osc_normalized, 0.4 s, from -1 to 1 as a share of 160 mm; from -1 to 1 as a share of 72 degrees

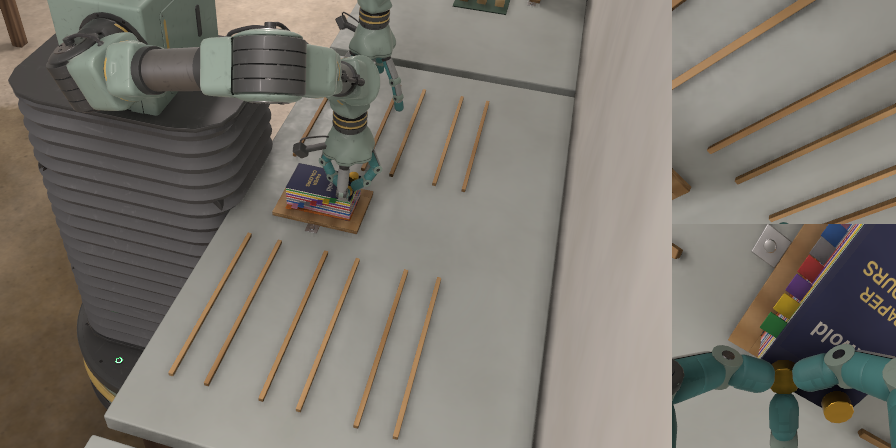R 432 -64 71, 0 0 -100, -9 100 0, 14, tips 0 -15 132, 13 7 132, -13 8 132. L 403 208 120, 0 0 -100, 0 100 0, 142, tips 0 83 146, 71 -41 147, -71 -41 147. Base. Camera 690 -1065 968, -19 70 -69, 96 29 2

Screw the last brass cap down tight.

[0.000, 0.000, 0.006, -0.001, 0.001, 0.173, 0.80, 0.000, -0.024, 0.007, 0.037, 0.016, 0.019, -0.032, 0.027, 0.025, 0.000, 0.000, 0.000, 0.000, 0.000, 0.000, -1.00, 0.000, 0.000, 0.000, 0.000, 0.000, 0.000, 0.000, 0.000, 0.000, 0.000, 0.000, 0.000]
